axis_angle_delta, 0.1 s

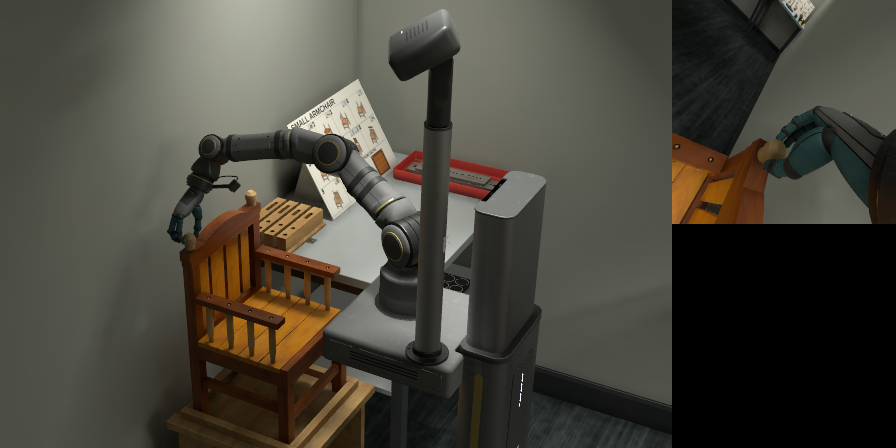R 610 65 528, 1 -1 -100, 27 96 -1, 28, tips 13 17 105, 18 57 104, 3 59 105. Base. Camera -811 1866 1782, 43 -77 -47, -87 -49 0

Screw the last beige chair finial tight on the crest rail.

position: -0.1 -0.1 -0.2; rotation: 0.03 0.02 1.00 11.8; gripper: 2.9; thumb: 0.0 0.0 0.0; index: 0.0 0.1 0.0; middle: 0.0 -0.1 0.0
base: 0.0 0.0 0.0
